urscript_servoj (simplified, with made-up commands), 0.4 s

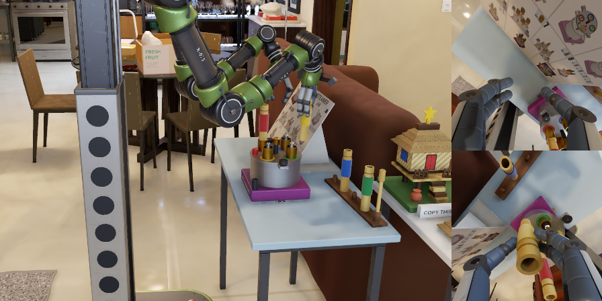R joints -28 21 102 21 -87 158, 532 71 1041, -6 4 -100, -55 -83 0, 24, tips 0 -21 144, 12 20 146, -12 19 147. L joints 27 8 114 39 -104 123, 490 359 1010, 0 1 -100, 70 -72 -1, 45, tips 0 32 146, 12 -30 147, -12 -31 147. Torso joints 709. Base. Camera 103 -1559 1501, 9 94 -34, 100 -9 1
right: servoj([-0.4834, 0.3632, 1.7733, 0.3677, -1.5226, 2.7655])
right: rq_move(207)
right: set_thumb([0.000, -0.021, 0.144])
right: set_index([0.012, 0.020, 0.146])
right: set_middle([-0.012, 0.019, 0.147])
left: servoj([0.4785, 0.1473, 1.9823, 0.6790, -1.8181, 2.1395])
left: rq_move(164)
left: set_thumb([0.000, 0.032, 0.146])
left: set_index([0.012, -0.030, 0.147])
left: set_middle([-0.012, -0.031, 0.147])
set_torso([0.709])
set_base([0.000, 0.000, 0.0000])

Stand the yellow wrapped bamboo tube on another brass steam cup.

right: servoj([-0.4105, 0.1643, 2.1337, 0.5927, -1.7030, 2.7450])
right: rq_move(237)
right: set_thumb([0.000, -0.006, 0.138])
right: set_index([0.012, 0.007, 0.142])
right: set_middle([-0.012, 0.005, 0.142])
left: rq_move(163)
left: set_middle([-0.012, -0.032, 0.147])
set_base([0.000, 0.000, -0.0002])
